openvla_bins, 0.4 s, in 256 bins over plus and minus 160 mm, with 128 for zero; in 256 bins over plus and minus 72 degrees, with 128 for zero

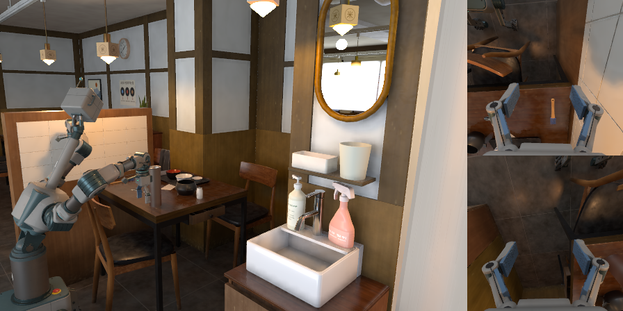R -464 229 1731, -2 98 22, -63 -18 76, 88. L -1087 2 2288, -2 98 20, -61 -17 77, 82. Base. Camera 728, 1 -98 -20

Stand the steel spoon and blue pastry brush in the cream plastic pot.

128 137 124 144 130 131 211 177 155 151 128 145 132 166 128 128 128
